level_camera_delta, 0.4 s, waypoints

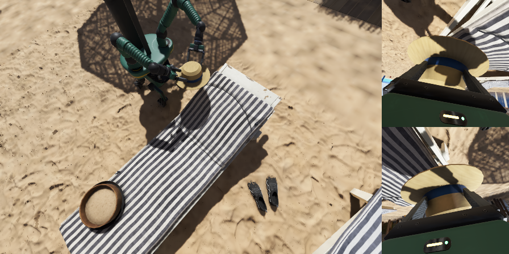R -124 861 785, 66 67 34, -46 0 89, 103. L -33 861 891, -23 68 -70, 95 -1 -32, 105. Base. Camera 1532, -6 93 36, 100 7 0

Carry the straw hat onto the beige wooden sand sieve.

R504500510501496499497 L493499495499503501498 B498480500
